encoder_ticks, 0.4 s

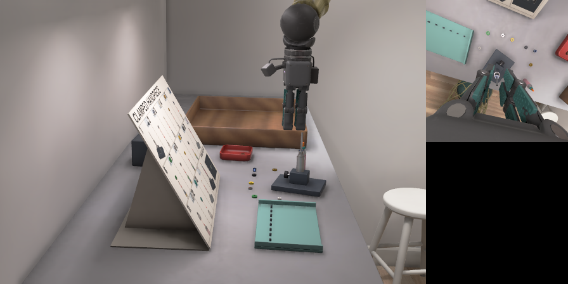R joints 146 46 22 122 -67 -56 61, 612 -314 175, 0 -1 -100, -24 -97 1, 23. Torso joints 645. Camera 1080 918 497, -21 -94 -28, -98 21 2
3704,2567,2302,3434,1289,1407,2739,23,645

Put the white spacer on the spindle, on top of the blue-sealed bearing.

3625,2490,2359,3364,1326,1430,2746,23,645
